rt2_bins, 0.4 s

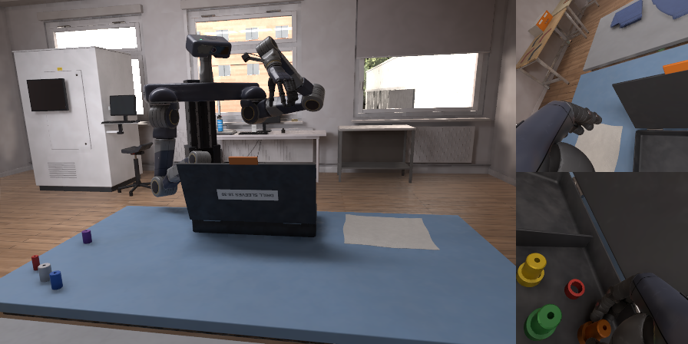R 434 -101 36, 0 0 -100, 99 13 0, 18, tips 16 30 124, 24 62 125, 7 63 125, -10 43 56, -22 42 51. L 466 136 444, 0 0 -100, -100 0 0, 96, tips 15 12 123, 21 -106 124, 4 -106 125, -13 -107 122, -28 -104 102. Base. Camera 1601 -458 470, -89 40 -21, 41 91 -3

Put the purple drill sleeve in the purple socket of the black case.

0 127 127 151 128 128 130 202 127 128 128 128 129 128 128 129 128 128 127 133 128 127 131 128 128 128 128 128 128 0 128 128 128 128 128 128 128 128 128 128 128 128 128 128 128 128 128 128
